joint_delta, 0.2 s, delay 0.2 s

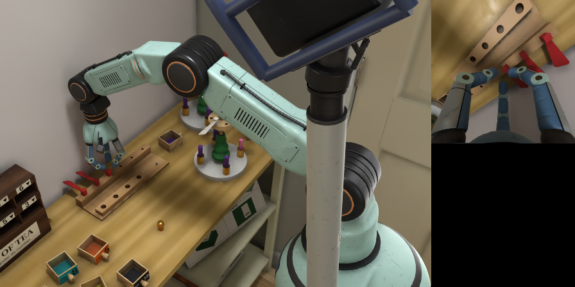R joints -3 53 62 0 62 -12, 607 34 860, -9 0 -100, 96 26 -9, 22, tips 0 -19 146, 16 10 146, -16 10 147. Torso joints 271. Base. Camera -197 725 1815, 41 -63 -65, -83 -55 1

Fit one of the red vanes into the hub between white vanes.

R497506491501498500501t500500500i499500500m500500500 B500500500
